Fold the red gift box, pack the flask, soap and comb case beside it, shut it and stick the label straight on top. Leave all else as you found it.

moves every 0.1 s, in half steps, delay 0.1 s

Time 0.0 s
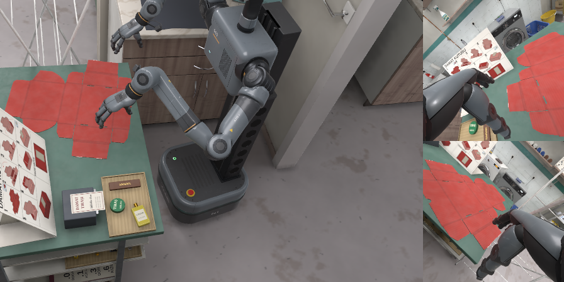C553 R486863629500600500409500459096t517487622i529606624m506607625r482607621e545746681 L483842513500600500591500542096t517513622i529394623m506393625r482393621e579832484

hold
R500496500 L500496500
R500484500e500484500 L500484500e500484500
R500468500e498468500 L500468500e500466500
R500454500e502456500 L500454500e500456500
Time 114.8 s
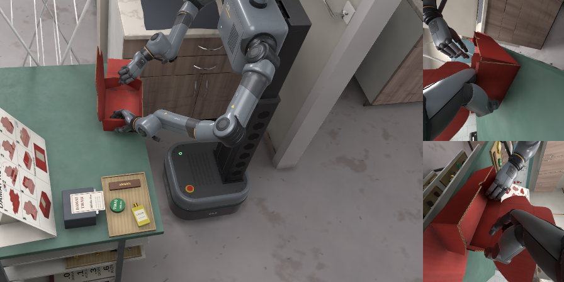C553 R484871591431571514480500402017t517523624i526569625m506544575r487540566e557831688 L485890535435576494512503401008t516460622i525435624m506434624r486434621e583801480

L507526494i500503500m500503500
R498502499 L507528494
L505528491t501498500m500502499r500503500
L505528491i500502500m500502499
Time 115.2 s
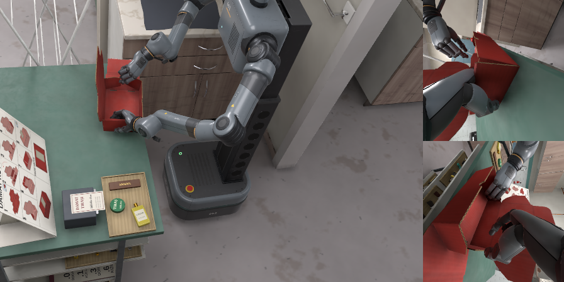C553 R485871591431571513480499402017t517523624i526569625m506544575r487540566e557831689 L485890535436576494512503401007t516461622i525437624m506436624r486436620e582801480

hold
Li500502499
Lt501497499r500502499
hold
Lt501496499
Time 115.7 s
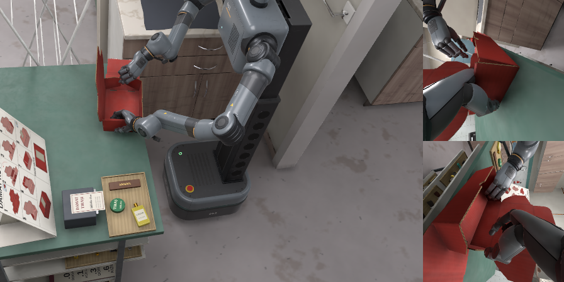C553 R485871591431571513480500402017t517523624i526569625m506544575r487540566e557831689 L485891535436577494512503401007t516460622i525438624m506436624r486436620e581800480

L503528491
L503532492t502496499
L505536493
L505538493t502495499i500501500
hold
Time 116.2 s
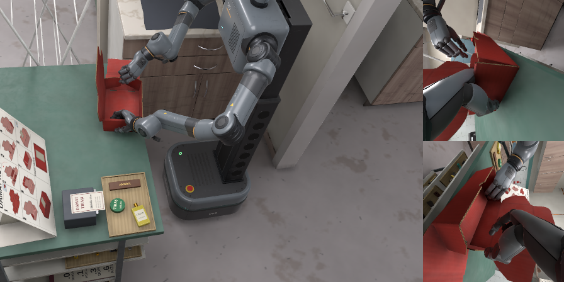C553 R485871591431571513480500402017t517523624i526569625m506544575r487540566e557831689 L485891535436577494513503401007t516461623i525438624m506437623r486436620e581801481

hold
Lt502494498
hold
Lt502493498
hold
Lt503493498
Lt503493497m500500499
Lt503492497i500500499r500501500
Li500499500
hold
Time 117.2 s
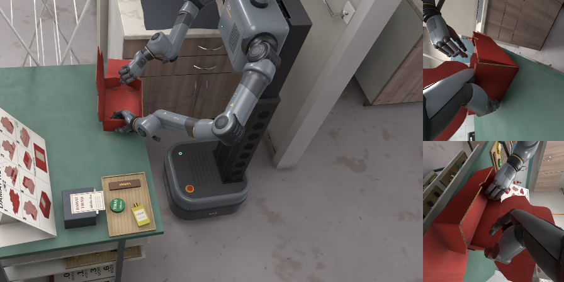C553 R485871591431571513480499402017t517523624i526569625m506544575r487540566e557831689 L485891535437577494513503401007t516460622i525438623m506437623r486436620e581801481

L505530493t503494497i500498501m500498501r500499500
L504518495497502509500t503509499i501491501m500490502r500495500
L504506499t503519500i501488501m500487502r499488500
L504496499497502509500t502523500m500490501r499488500
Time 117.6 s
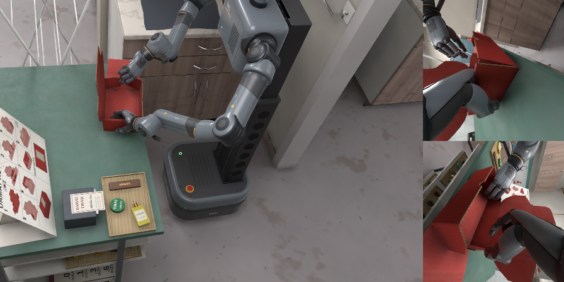C553 R484871591431571514480500402017t517523624i526569625m506544575r487540566e557831689 L486891536437577493513502401022t519467622i526430625m506428624r485431620e583803480

L501492498496500511500t499516501r499492500
L499490497498500512500t498507501i500498500m500499500
L499492497498500512500
L498494495497498509500
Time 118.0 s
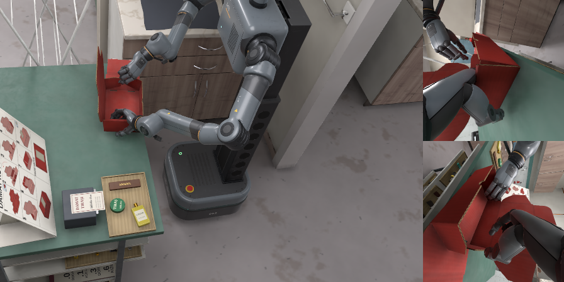C553 R484871591431571514480500402017t517523624i526569625m506544575r487540566e557831689 L486889535433574492512500401042t518483623i526425625m506424625r485423620e587806480

L498498495498498506500
L498496495
L498496493
L500496494
